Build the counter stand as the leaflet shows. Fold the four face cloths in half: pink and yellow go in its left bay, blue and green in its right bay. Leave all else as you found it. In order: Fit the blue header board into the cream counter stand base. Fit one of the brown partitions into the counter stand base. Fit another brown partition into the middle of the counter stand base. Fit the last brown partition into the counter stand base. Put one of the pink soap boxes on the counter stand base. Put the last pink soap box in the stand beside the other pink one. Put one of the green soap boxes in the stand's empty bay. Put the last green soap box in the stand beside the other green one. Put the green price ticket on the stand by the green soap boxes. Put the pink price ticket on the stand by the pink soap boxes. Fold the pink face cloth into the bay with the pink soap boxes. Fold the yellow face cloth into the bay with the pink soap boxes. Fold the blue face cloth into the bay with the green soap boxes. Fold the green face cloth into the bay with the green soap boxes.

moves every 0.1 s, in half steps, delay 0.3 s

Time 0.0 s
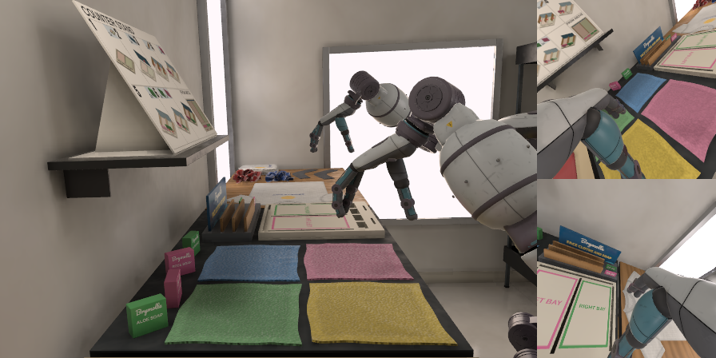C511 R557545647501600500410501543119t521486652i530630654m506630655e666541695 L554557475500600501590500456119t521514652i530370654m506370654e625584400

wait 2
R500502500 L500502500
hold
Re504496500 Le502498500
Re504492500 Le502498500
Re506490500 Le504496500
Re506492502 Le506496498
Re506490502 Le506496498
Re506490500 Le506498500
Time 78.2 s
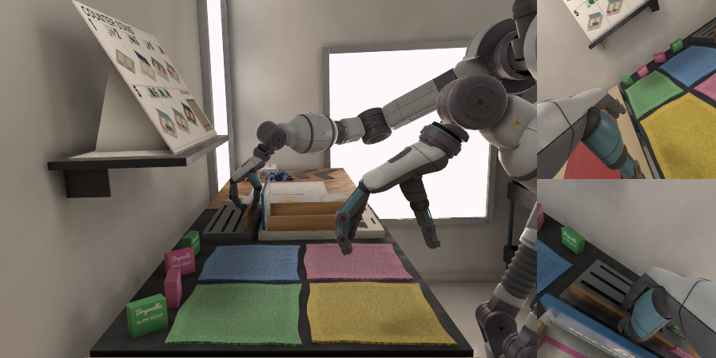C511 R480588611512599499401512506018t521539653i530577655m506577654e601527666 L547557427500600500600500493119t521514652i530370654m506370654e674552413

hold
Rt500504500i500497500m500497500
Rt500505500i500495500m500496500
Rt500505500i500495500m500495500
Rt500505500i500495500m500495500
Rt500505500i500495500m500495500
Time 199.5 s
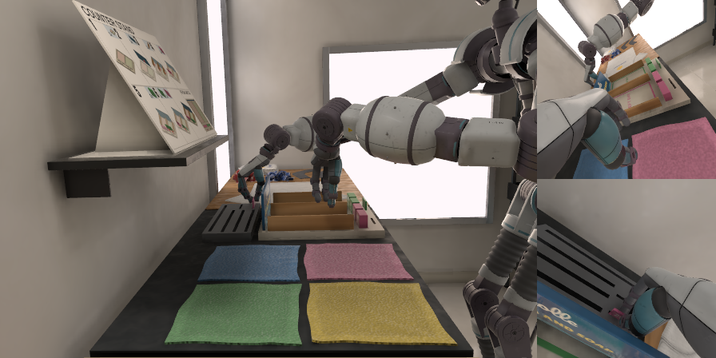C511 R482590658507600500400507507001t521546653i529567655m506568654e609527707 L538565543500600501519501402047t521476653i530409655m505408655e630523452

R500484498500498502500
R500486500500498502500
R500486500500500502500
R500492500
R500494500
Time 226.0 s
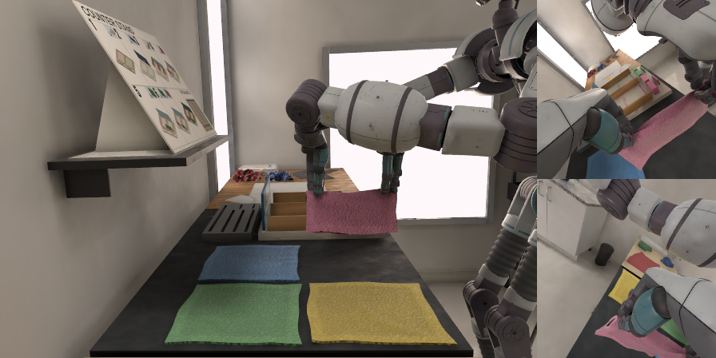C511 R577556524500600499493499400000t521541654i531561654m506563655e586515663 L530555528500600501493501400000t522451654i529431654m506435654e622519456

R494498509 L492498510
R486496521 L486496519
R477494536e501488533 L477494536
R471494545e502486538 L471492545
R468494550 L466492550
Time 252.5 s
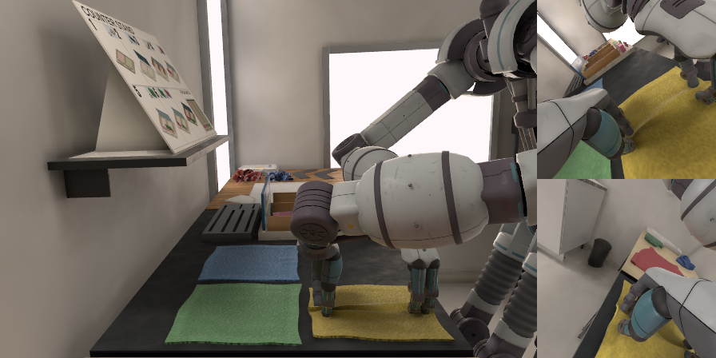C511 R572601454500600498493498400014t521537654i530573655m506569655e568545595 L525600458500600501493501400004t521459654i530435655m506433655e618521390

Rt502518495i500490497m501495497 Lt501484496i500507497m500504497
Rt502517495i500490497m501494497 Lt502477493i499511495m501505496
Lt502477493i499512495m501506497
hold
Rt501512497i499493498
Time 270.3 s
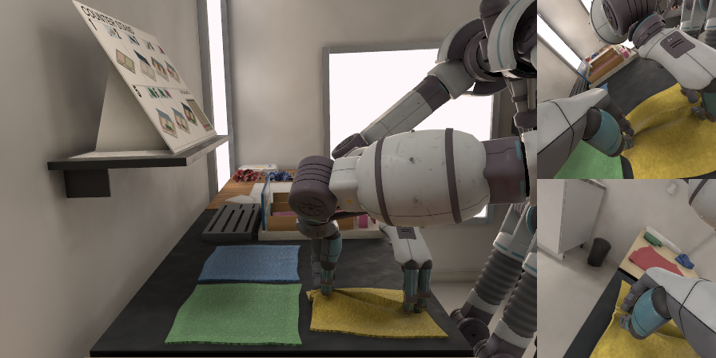C511 R569601455500600498493498400002t523548651i530571654m505570653e568545596 L525589458500600501493501400000t522454654i530436655m506438654e618516388

Ri499490497m501496499
R500500502t501510497
R500496502i500490497 L500498500
R500490502t501511497 L500496500
R500484500t501512496m500496498 L500494500
R502482500i499490496 L500494500
R502482500m500496498 L500494500
R502480500 L500496500
R500478498e489486498 L500496500
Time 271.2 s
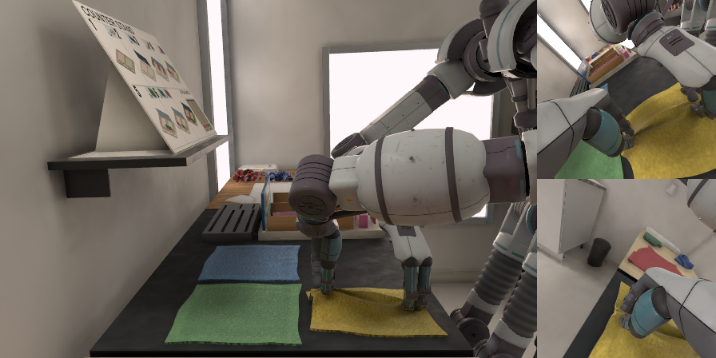C511 R569599455500600498493498400002t523548652i530570654m506569653e567544596 L525589458500600501493501400000t522454654i530436655m506438654e618515387

R502480498 L500496500
R502480500 L500494500
R504480499 L500494500
R502478500 L500494500
R502478500 L500496500
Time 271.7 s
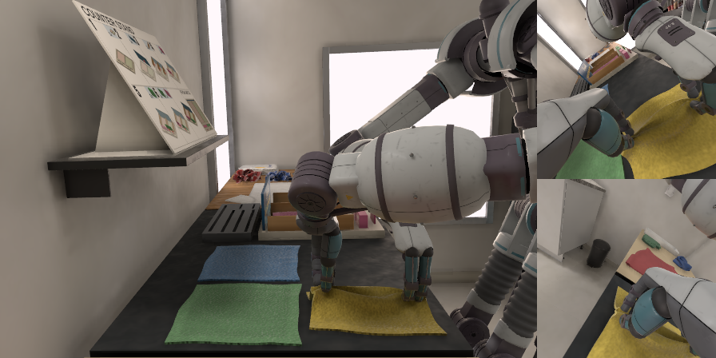C511 R570594455500600498493499400002t522548651i529570654m506569653e565541596 L525587458500600501493501400000t522454654i530436655m506438654e618515387

R502478500 L500496498
R502480500 L500496498
R502484500 L500496500
R502488502 L500496500
R500492500
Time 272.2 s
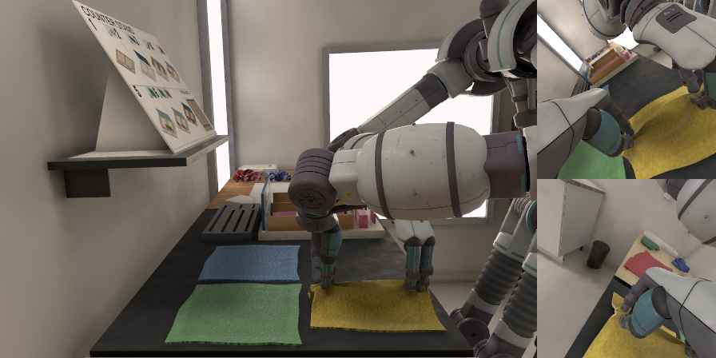C511 R570589455500600498493498400002t522548651i529570654m506569653e564539596 L525586458500600501493501400000t522454654i530436655m506438654e618514387

R500496500
hold
hold
hold
hold
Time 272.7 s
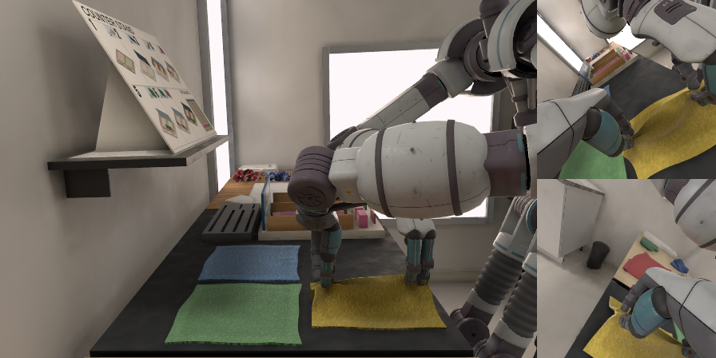C511 R570586455500600499493499400002t522548651i529570654m506569653e564539596 L525585458500600501493501400000t522454654i530436655m506438654e618514387

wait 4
R500494500 L500492500
R502484500 L500484500
R502472500 L500474500
R504466499 L500468502
R504464501 L500464500
R504464501 L498462500
R502462502e487478499 L498462502
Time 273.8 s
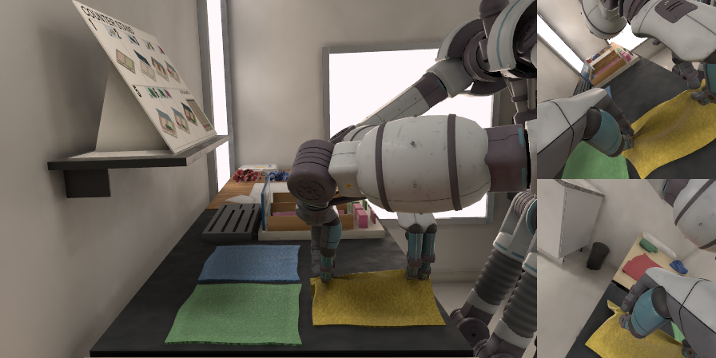C511 R571582455500600498493498400002t522548651i529570654m506569653e562537595 L525581458500600501493501400000t522454654i530436655m506438654e619512386

R503460503e485476499 L499460504
R504460507 L499460506
R504460511 L500460510
R503456516 L501458516
R504458520 L500456520
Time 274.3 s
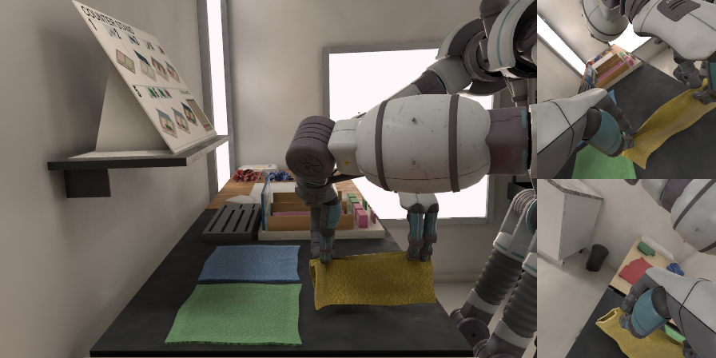C511 R572571456500600498493498400002t522548651i529570654m506569653e560532595 L525570459500600501493501400000t522454653i530436655m506439654e618509385

R505458522 L501456524
R503458522 L499458525
R503462522 L499462525
R502468520 L498468521
R503476514 L499476515
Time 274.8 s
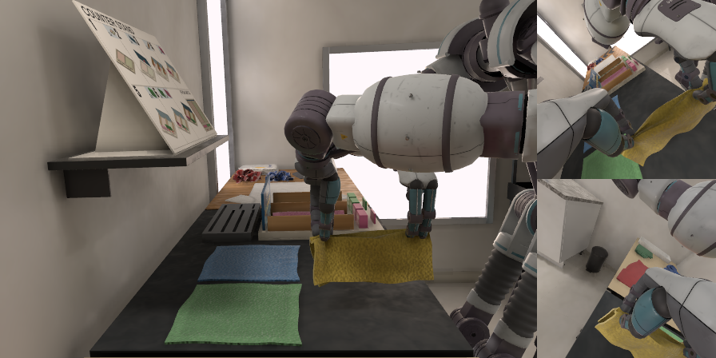C511 R572561461500600498493498400002t522548651i529570654m506569653e557528599 L525560463500600501493501400000t522454653i530435655m506439654e617507385

R502484508 L500486508
L501494504
R500498500
R500500500
Li499510496m500501499
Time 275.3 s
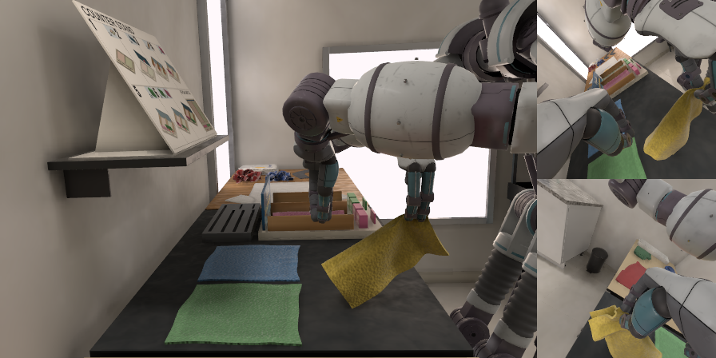C511 R572556464500600498493498400001t522548651i529570654m506569653e556526601 L525555467500600501493501400000t520449652i530438654m506440653e615507386

hold
hold
Li500510495m500502499
Lt502494498i500505498m500499500
Lt501501500i501500500m500497501
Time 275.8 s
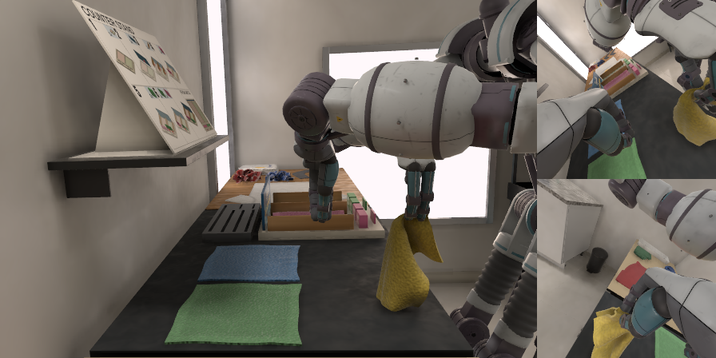C511 R572556464500600499493499400001t522548651i529570654m506569653e556526601 L525555467500600501493501400000t520449652i529437655m506439653e615507386

Lt501502500
Li500500499m500499501
Li500501499
hold
Lt501497499i500503499m500501499
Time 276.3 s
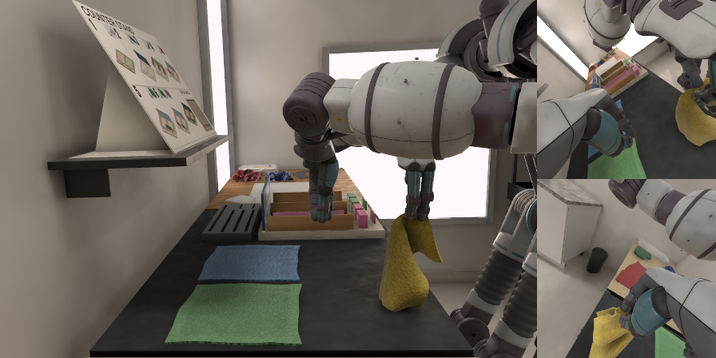C511 R572556464500600499493499400001t522548651i529570654m506569653e556526601 L525555467500600501493501400000t520451652i531436654m506437654e615507386

Lt502490497i499507498m500503499
Lt501492498i499506498m500502499
Lt501500500i499500500m500499500
Lt501501500m500499500
hold
